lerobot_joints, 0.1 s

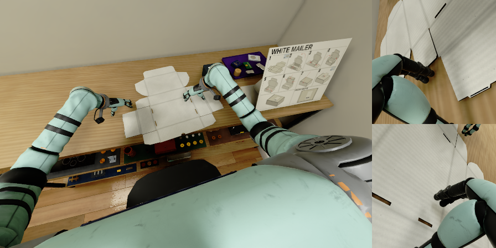R joints 26 29 -12 98 81 -100 -20, 487 -205 887, 16 -16 -97, 31 94 -10, 81, tips 13 -10 103, 18 90 104, 3 90 105. L joints 39 38 -34 87 78 -74 -19, 537 179 871, 20 18 -96, -38 92 9, 81, tips 13 11 103, 18 -88 104, 3 -89 106. Torso joints 306. Base. Head -17 58. Camera 90 -21 1416, 44 -16 -88, -30 -95 2
{"right_j1.pos": 26.3, "right_j2.pos": 28.6, "right_j3.pos": -12.0, "right_j4.pos": 98.0, "right_j5.pos": 81.5, "right_j6.pos": -99.7, "right_j7.pos": -19.7, "right_grip.pos": 100, "right_thumb_x.pos": 12.7, "right_thumb_y.pos": -10.4, "right_thumb_z.pos": 103.3, "right_index_x.pos": 18.1, "right_index_y.pos": 89.6, "right_index_z.pos": 104.1, "right_middle_x.pos": 3.5, "right_middle_y.pos": 89.9, "right_middle_z.pos": 105.0, "left_j1.pos": 38.5, "left_j2.pos": 38.0, "left_j3.pos": -33.8, "left_j4.pos": 87.2, "left_j5.pos": 77.8, "left_j6.pos": -73.9, "left_j7.pos": -18.5, "left_grip.pos": 100, "left_thumb_x.pos": 12.7, "left_thumb_y.pos": 10.6, "left_thumb_z.pos": 103.2, "left_index_x.pos": 18.1, "left_index_y.pos": -88.5, "left_index_z.pos": 104.5, "left_middle_x.pos": 3.4, "left_middle_y.pos": -89.0, "left_middle_z.pos": 105.7, "t1.pos": 305.6, "forward.pos": 0.0, "left.pos": 0.0, "turn_left.pos": 0.0, "pan.pos": -17.3, "tilt.pos": 58.4}

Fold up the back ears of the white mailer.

{"right_j1.pos": 18.5, "right_j2.pos": 34.2, "right_j3.pos": -6.8, "right_j4.pos": 104.9, "right_j5.pos": 89.8, "right_j6.pos": -103.3, "right_j7.pos": -20.7, "right_grip.pos": 100, "right_thumb_x.pos": 12.6, "right_thumb_y.pos": -10.3, "right_thumb_z.pos": 103.3, "right_index_x.pos": 18.1, "right_index_y.pos": 89.5, "right_index_z.pos": 104.4, "right_middle_x.pos": 3.5, "right_middle_y.pos": 89.7, "right_middle_z.pos": 105.0, "left_j1.pos": 36.5, "left_j2.pos": 38.7, "left_j3.pos": -33.8, "left_j4.pos": 90.0, "left_j5.pos": 76.7, "left_j6.pos": -73.5, "left_j7.pos": -17.0, "left_grip.pos": 100, "left_thumb_x.pos": 12.8, "left_thumb_y.pos": 10.3, "left_thumb_z.pos": 103.3, "left_index_x.pos": 18.2, "left_index_y.pos": -89.3, "left_index_z.pos": 104.5, "left_middle_x.pos": 2.9, "left_middle_y.pos": -89.0, "left_middle_z.pos": 105.5, "t1.pos": 306.2, "forward.pos": 0.1, "left.pos": 0.0, "turn_left.pos": 0.0, "pan.pos": -17.3, "tilt.pos": 58.4}
